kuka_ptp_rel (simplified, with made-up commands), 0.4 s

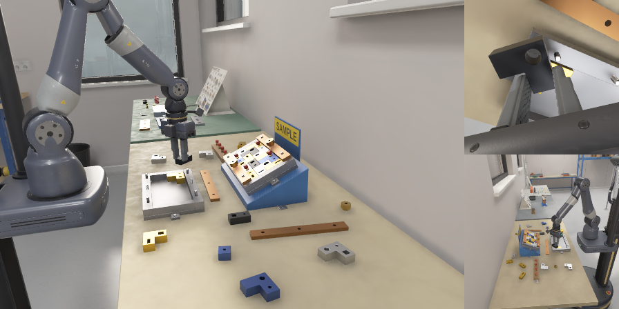R joints -17 29 107 1 44 -23, 409 110 90, 0 1 -100, 64 -77 -1, 27. Torso joints 537. Base. Camera 320 -981 457, 22 92 -32, 97 -25 -3

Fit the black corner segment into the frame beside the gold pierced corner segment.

PTP_REL {A1 6.31, A2 -3.19, A3 7.25, A4 0.00, A5 -3.98, A6 -40.82}
GRIP(0.0)
